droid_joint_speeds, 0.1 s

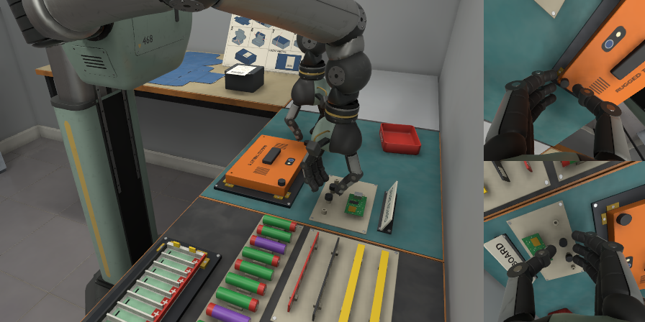R joints 105 16 -117 85 -68 18 -7, 571 -84 52, -3 1 -100, -97 24 3, 26, tips 0 -22 145, 23 20 147, 0 21 147, -23 20 146. L joints 122 16 -131 113 -51 15 -145, 475 97 66, 2 2 -100, -84 -55 -2, 25, tips 0 22 145, 23 -20 147, 0 -21 146, -23 -20 146. Torso joints 662. Base. Camera 669 -722 467, -36 79 -50, 91 41 -1

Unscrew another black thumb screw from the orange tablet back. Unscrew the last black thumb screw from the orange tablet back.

[0.07, 0.21, 0.14, 0.41, -0.05, -0.13, 2.22, 0.80, 0.000, 0.000, 0.000, 0.000, 0.000, 0.000, 0.000, 0.000, 0.000, 0.000, 0.000, 0.000, 0.00, 0.01, 0.00, 0.01, 0.00, 0.00, 0.00, 0.80, 0.000, 0.000, 0.000, 0.000, 0.000, 0.000, 0.000, 0.000, 0.000, 0.000, 0.000, 0.000, 0.000, 0.000, 0.000, 0.00]
